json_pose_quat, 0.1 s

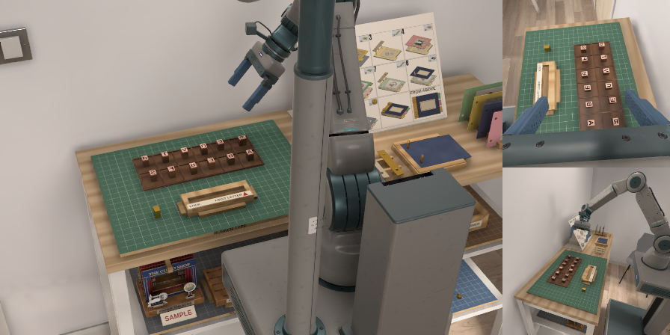R 596 32 1045, 3 65 -76, 100 -2 2, 110. Base. Camera -822 493 1932, 76 -26 -60, -33 -94 -1
{"arm": {"position": [0.596, 0.032, 1.045], "rotation": [0.234, -0.667, -0.660, -0.252], "gripper": 0.110}, "base": [0.000, 0.000, 0.000]}

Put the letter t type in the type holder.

{"arm": {"position": [0.601, 0.037, 1.032], "rotation": [0.245, -0.658, -0.670, -0.241]}}
